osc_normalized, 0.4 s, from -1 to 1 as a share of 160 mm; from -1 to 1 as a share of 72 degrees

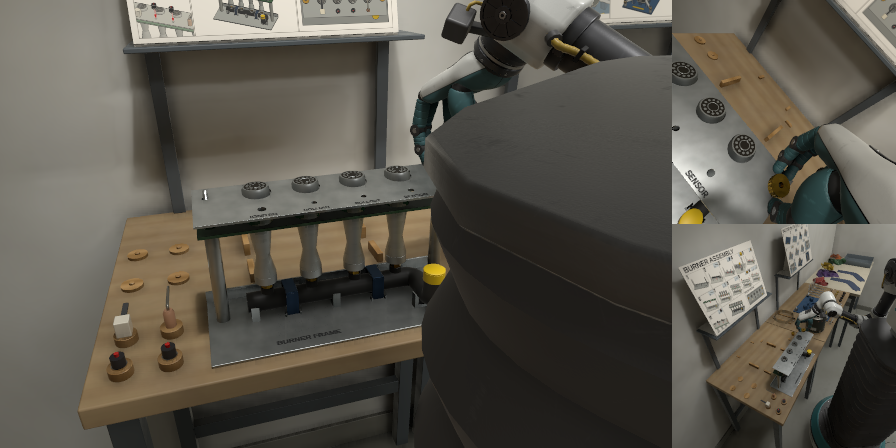R 363 -281 193, 0 0 -100, 98 -22 0, 25, tips 13 27 124, 24 66 125, 6 67 125, -9 40 59, -21 40 53. Base. Camera 52 248 393, 62 -65 -44, -73 -68 -2

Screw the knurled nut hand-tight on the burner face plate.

[0.005, 0.002, 0.002, 0.001, -0.001, 0.174, 0.43, 0.009, -0.011, 0.000, 0.000, 0.006, 0.000, 0.000, 0.000, 0.000, -0.006, 0.003, 0.035, -0.001, -0.008, 0.035, 0.000, 0.000, 0.000]
